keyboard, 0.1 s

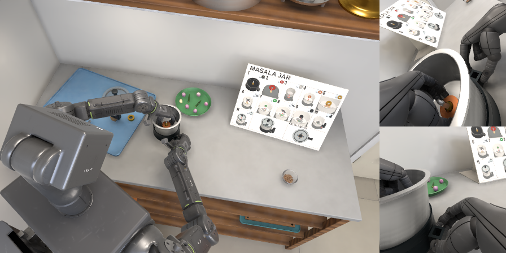R -10 1058 626, -42 71 56, 80 0 60, 16, tips 13 24 104, 20 52 105, 5 52 105, -8 36 47, -18 35 43. L -58 1029 691, -1 100 2, -96 -1 -28, 31, tips 13 -16 104, 20 -62 106, 5 -59 105, -8 -36 47, -18 -35 43. Base. Camera 1082, 4 83 55, 100 -5 0

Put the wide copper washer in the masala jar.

R> x15 L> x2 thumb 0 3 0 index 0 -2 0 middle 0 -1 0
